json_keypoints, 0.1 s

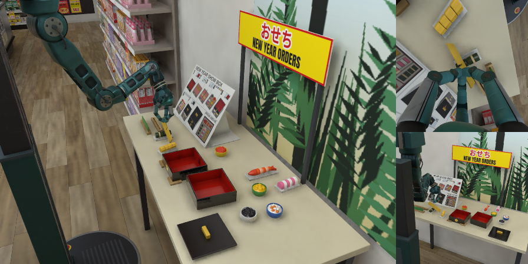R 494 55 111, 0 3 -100, -41 91 3, 0, tips 0 -7 151, 6 4 151, -5 3 152. Base. Camera 23 -1230 810, 39 78 -49, 89 -46 -2
{"arm": {"points": [493.5, 51.0, 230.7, 498.1, 45.8, 110.5, 489.9, 64.1, 111.1], "thumb": [0.0, -6.7, 151.1], "index": [6.1, 3.5, 151.0], "middle": [-5.4, 3.1, 151.5]}, "base": [0.0, 0.0, 0.000]}

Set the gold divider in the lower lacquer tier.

{"arm": {"points": [489.2, -2.6, 236.6, 495.6, -10.0, 116.3, 484.5, 14.7, 117.2], "thumb": [0.0, 6.8, 143.1], "index": [-12.2, -6.8, 138.1], "middle": [12.9, -7.9, 138.2]}}
